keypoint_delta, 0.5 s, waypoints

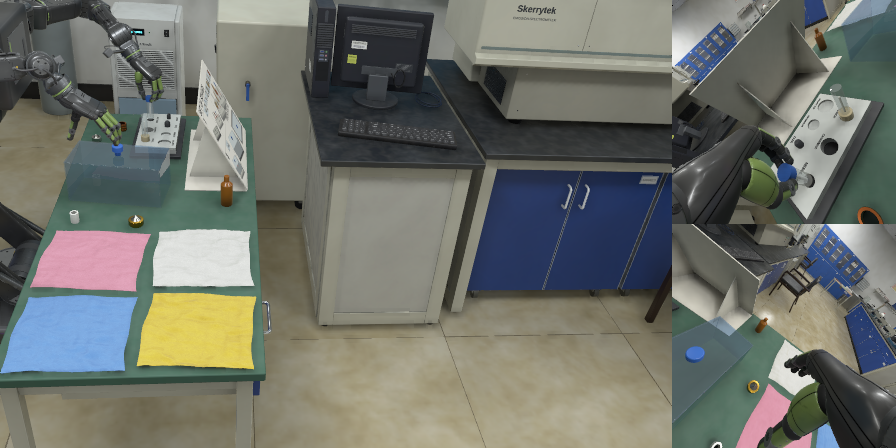R -555 852 1629, 0 100 0, 99 0 10, 96, tips 15 -12 123, 21 106 124, 4 106 125, -13 107 122, -28 104 102. L -556 998 2235, 1 100 0, -95 1 32, 18, tips 16 -29 125, 24 -61 125, 6 -63 126, -10 -43 56, -22 -42 51. Base. Camera 1918, 5 55 84, 100 -9 0

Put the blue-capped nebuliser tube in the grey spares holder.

R500500500500500500500500500 L500510501514500494486501504t500485496i499507498m500509497r500500500l500500500
